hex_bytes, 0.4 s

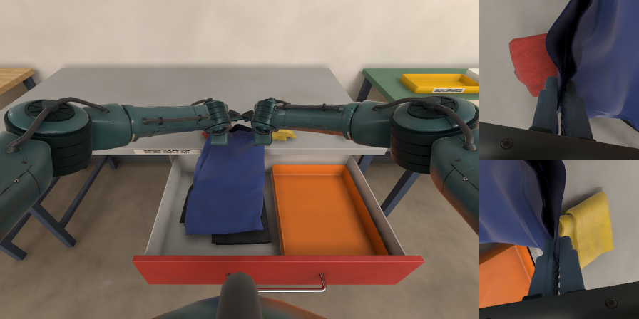R 64 437 602, 1 71 70, 1 -70 71, 4. L -54 437 601, 2 71 70, 0 70 -71, 6. Base. Head 0 43. Camera 712, 0 68 73, 100 0 0

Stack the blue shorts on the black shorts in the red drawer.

7FE7218688178097E1FFF7FB8DD8687C57FD7FFF0F800800800800800
